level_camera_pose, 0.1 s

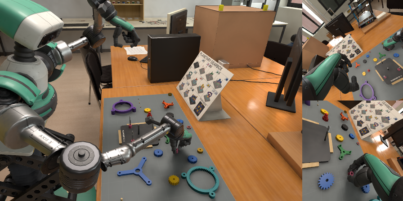R 118 618 682, 0 100 0, 50 0 86, 7, tips 15 32 124, 24 53 125, 6 56 125, -10 41 65, -21 39 59. L -104 249 911, 0 100 0, -99 0 -17, 19, tips 17 -23 106, 17 -70 108, 6 -44 74, -10 -40 66, -22 -38 60. Base. Camera 1377, 1 49 87, 100 -2 0
R529654421500600500550500586007t500500500i500500500m500500500r500500500l500500500 L474562478500600500401500483019t500500500i500500500m500500500r500500500l500500500 B500500500

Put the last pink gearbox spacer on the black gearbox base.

R529648422500600500550500586000t501508498i499496499m500498499r500500498l501500498 Li500500499
